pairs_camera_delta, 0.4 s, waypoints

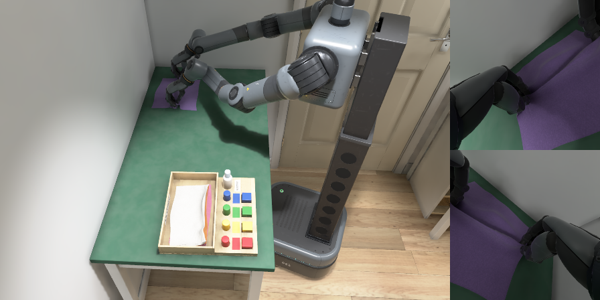R -225 -378 1777, 0 70 72, -100 -1 2, 0, tips 17 46 121, 25 58 124, 6 57 124, -13 53 121. L -228 -231 1657, 0 70 72, 100 1 -1, 0, tips 17 -45 120, 25 -59 124, 6 -57 123, -13 -54 121. Base. Camera 1051, 0 -69 -72

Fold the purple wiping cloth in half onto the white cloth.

R: position x=+1 y=-11 z=-12 rotation rx=+0.0 ry=-0.4 rz=-0.4 thumb thumb_x=+4 thumb_y=+24 thumb_z=-13 index index_x=-1 index_y=-18 index_z=-8 middle middle_x=+0 middle_y=-10 middle_z=-5 ring ring_x=+0 ring_y=+0 ring_z=+0 | L: position x=+0 y=-14 z=-15 rotation rx=+0.1 ry=+0.0 rz=+0.1 thumb thumb_x=+4 thumb_y=-23 thumb_z=-12 index index_x=-2 index_y=+19 index_z=-8 middle middle_x=+0 middle_y=+7 middle_z=-3 ring ring_x=+0 ring_y=+1 ring_z=+0 | base forward=+0 left=+0 turn_left=+0.0
